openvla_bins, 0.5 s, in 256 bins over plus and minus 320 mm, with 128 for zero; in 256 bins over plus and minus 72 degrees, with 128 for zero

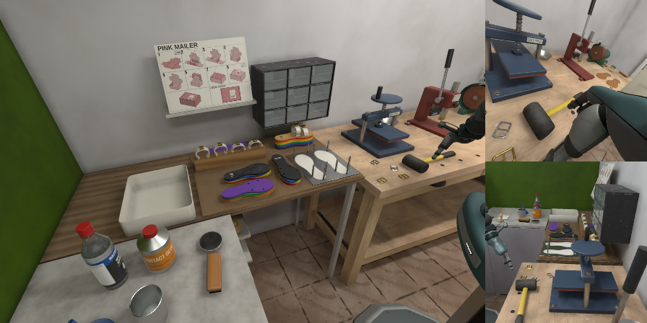R 845 -43 995, -16 69 71, 71 -42 57, 69, tips 15 -11 124, 16 104 124, 6 44 75. Base. Camera 1581, -6 -84 -54

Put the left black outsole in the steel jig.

129 128 128 128 128 128 183 128 128 128 128 128 128 128 128 128 128 128 137
